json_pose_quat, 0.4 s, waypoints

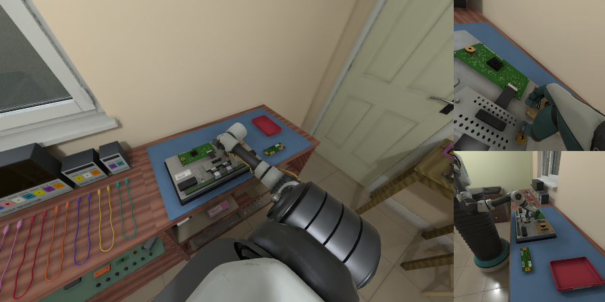R 485 -476 93, 0 1 -100, 97 -25 0, 36, tips 15 24 124, 24 75 125, 7 75 125, -10 40 66, -21 39 59. Base. Head -46 46. Camera 52 -63 713, 48 -50 -72, -72 -70 0
{"arm": {"position": [0.485, -0.476, 0.093], "rotation": [0.003, -0.792, -0.611, -0.001], "gripper": 0.036, "thumb": [0.015, 0.024, 0.124], "index": [0.024, 0.075, 0.125], "middle": [0.007, 0.075, 0.125], "ring": [-0.010, 0.040, 0.066], "little": [-0.021, 0.039, 0.059]}, "base": [0.000, 0.000, 0.000], "head": [-0.798, 0.799]}

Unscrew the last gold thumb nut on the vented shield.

{"arm": {"position": [0.467, -0.468, 0.093], "rotation": [0.003, -0.792, -0.611, -0.002], "gripper": 0.042, "thumb": [0.016, 0.018, 0.125]}}
